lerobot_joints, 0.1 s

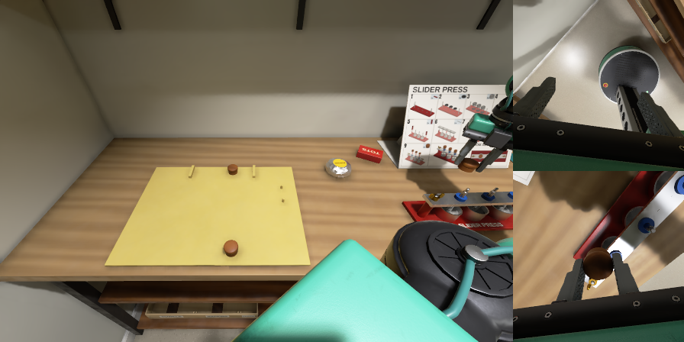R joints 85 132 -77 100 -85 99 -135, 122 -770 177, 1 0 -100, -97 -23 -1, 36. L joints 6 121 22 127 132 -92 42, 350 351 329, 0 0 -100, 0 -100 0, 110. Torso joints 620. Base. Head -37 42. Camera 118 -52 539, 59 -45 -66, -61 -80 0
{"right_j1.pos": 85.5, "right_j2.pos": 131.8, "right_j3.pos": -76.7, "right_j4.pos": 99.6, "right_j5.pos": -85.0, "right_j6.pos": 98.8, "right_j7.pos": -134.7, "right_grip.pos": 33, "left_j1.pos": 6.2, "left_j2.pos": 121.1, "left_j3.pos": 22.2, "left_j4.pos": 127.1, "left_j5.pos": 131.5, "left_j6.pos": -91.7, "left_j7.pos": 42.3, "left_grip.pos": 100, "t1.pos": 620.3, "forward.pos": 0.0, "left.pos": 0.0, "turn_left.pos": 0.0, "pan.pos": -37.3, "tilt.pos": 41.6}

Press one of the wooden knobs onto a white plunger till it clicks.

{"right_j1.pos": 85.9, "right_j2.pos": 132.5, "right_j3.pos": -77.5, "right_j4.pos": 92.4, "right_j5.pos": -87.0, "right_j6.pos": 98.9, "right_j7.pos": -138.3, "right_grip.pos": 23, "left_j1.pos": 6.1, "left_j2.pos": 121.1, "left_j3.pos": 22.1, "left_j4.pos": 127.2, "left_j5.pos": 131.4, "left_j6.pos": -91.6, "left_j7.pos": 42.3, "left_grip.pos": 100, "t1.pos": 621.5, "forward.pos": -0.1, "left.pos": 0.0, "turn_left.pos": 0.0, "pan.pos": -37.1, "tilt.pos": 41.6}
